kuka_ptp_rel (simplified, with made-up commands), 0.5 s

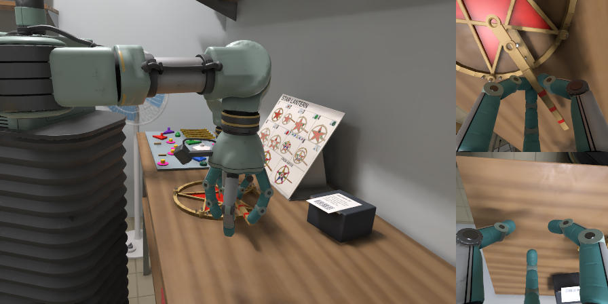R joints 96 38 -92 77 -123 113 92, 586 -269 150, 0 0 -100, 0 100 0, 53, tips 0 -35 147, 30 17 147, -30 17 147. L joints 89 10 -95 83 -130 104 69, 541 6 69, 10 6 -99, 89 45 11, 7, tips 0 17 147, 7 -5 144, -7 -5 144. Torso joints 321. Base. Camera 657 -794 418, -16 95 -28, 98 18 6

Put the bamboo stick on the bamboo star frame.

R: PTP_REL {A1 0.03, A2 -0.05, A3 -0.01, A4 0.05, A5 -0.02, A6 0.04, A7 0.08}
R: GRIP(53.7)
L: PTP_REL {A1 -1.82, A2 -3.85, A3 -0.63, A4 -6.14, A5 -0.41, A6 -1.84, A7 -1.05}
L: GRIP(0.0)
